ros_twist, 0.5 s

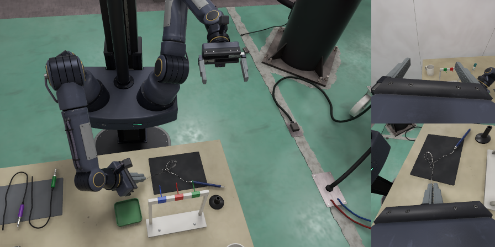R 456 78 46, -34 63 -70, 89 46 -2, 2. L 328 333 412, 100 0 -9, -1 -100 -8, 110. Camera 954 116 1054, -58 11 -80, 8 99 8

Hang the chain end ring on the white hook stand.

right_twist: {linear: {x: 0.013, y: 0.041, z: 0.024}, angular: {x: -0.16, y: -0.08, z: -0.71}}
right_gripper: {position: 0.003}
left_twist: {linear: {x: 0.000, y: 0.000, z: 0.000}, angular: {x: 0.00, y: 0.00, z: 0.00}}
left_gripper: {position: 0.110}
